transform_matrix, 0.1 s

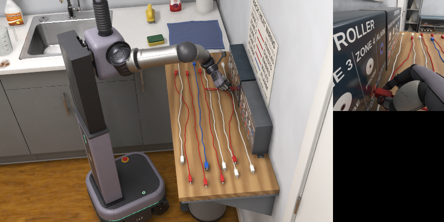R 534 -308 49, 64 -32 -70, -52 -85 -9, 1, tips 10 30 103, 13 50 105, 5 38 53, -9 36 47. Base. Camera -377 -1566 1328, 30 67 -68, 89 -45 -5
matrix: 0.571 -0.517 0.638 0.534 -0.417 -0.852 -0.317 -0.308 0.707 -0.085 -0.702 0.049; gripper: 0.001; thumb: 0.010 0.030 0.103; index: 0.013 0.050 0.105; middle: 0.005 0.038 0.053; ring: -0.009 0.036 0.047
base: 0.000 0.000 0.000

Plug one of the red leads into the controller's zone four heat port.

matrix: 0.538 -0.544 0.644 0.547 -0.463 -0.829 -0.313 -0.311 0.704 -0.130 -0.698 0.048; gripper: 0.000; thumb: 0.018 0.060 0.088; index: 0.020 0.018 0.086; ring: -0.009 0.036 0.046
